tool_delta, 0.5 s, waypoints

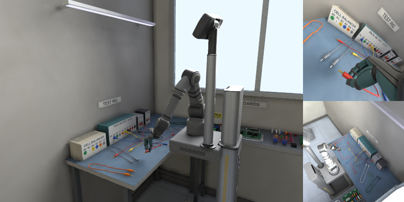R -31 560 1113, -6 99 -8, -61 3 79, 6, tips 12 29 105, 18 49 106, 3 47 106. Base. Camera 625, 0 22 98, 100 2 0

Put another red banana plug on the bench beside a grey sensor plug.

R513486550504500468494t502520493i498487495m500492496 B500500500
